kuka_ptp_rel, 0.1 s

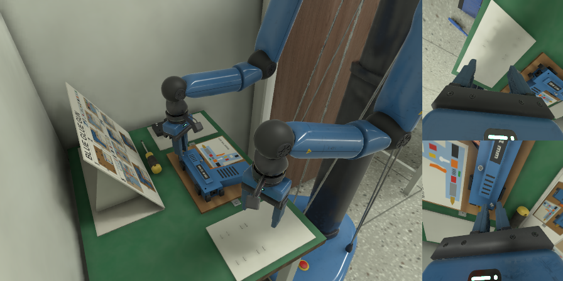R joints -10 12 84 0 -97 64, 505 -140 847, 0 0 -100, 81 59 0, 18. L joints -1 -4 112 0 -108 -149, 406 210 892, 0 0 -100, 50 -87 0, 70. Torso joints 753. Base. Camera 661 542 1432, -28 -73 -62, -93 37 -1

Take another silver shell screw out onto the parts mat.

R: PTP_REL {A1 -0.04, A2 0.03, A3 -0.51, A4 0.00, A5 0.48, A6 0.03}
